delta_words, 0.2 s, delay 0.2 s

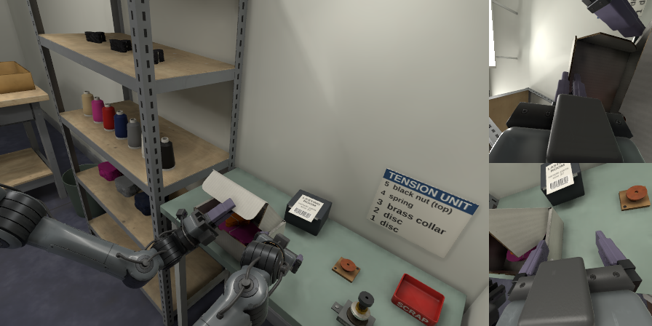R 145 558 515, 35 59 73, 82 17 -54, 94. L 5 483 583, 77 -52 37, 37 83 41, 11. Base. Camera 1440, 4 51 86, 100 -9 0

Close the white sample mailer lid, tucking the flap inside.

R left 3 down 11 near 2 tipnear 2 tipright 1 L right 2 down 4 away 1 tipnear 1 tipleft 1 open 10 B500500500
